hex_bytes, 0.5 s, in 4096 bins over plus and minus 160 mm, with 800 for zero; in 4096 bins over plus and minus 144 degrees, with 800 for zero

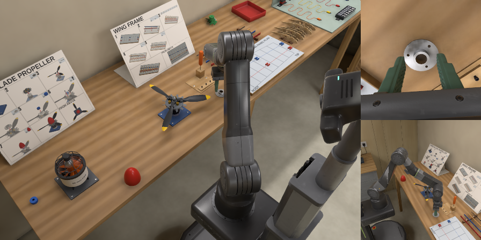R 201 1033 1128, 0 100 0, -99 0 -12, 44. Base. Camera 1068, 0 75 67, 100 0 0

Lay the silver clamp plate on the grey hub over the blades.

7F28078C1800800800999800800800
